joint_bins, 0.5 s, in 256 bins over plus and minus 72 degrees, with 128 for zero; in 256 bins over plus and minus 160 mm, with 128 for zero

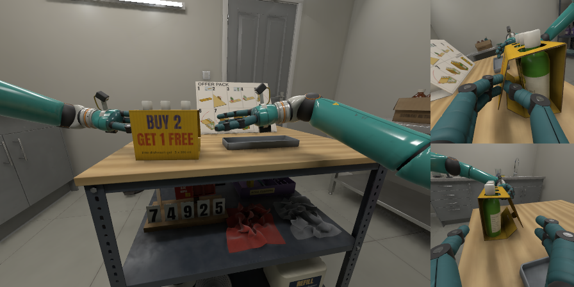R joints 63 35 -10 85 -74 67 -153, 592 -36 873, 11 98 -18, 99 -11 4, 114, tips 0 -66 145, 12 65 147, -12 65 147. L joints 94 62 -83 49 7 79 141, 639 189 865, 4 -99 -11, -95 0 -32, 0, tips 0 8 145, 12 -5 146, -12 -7 146. Torso joints 353. Base. Head -2 15. Camera 184 -3 922, 97 -3 -26, -4 -100 0

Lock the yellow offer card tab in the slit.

136 126 116 119 118 132 119 231 128 128 128 128 128 128 128 128 128 131 129 119 130 133 129 143 0 128 128 128 128 128 128 128 128 128 127 128 128 128 128 128
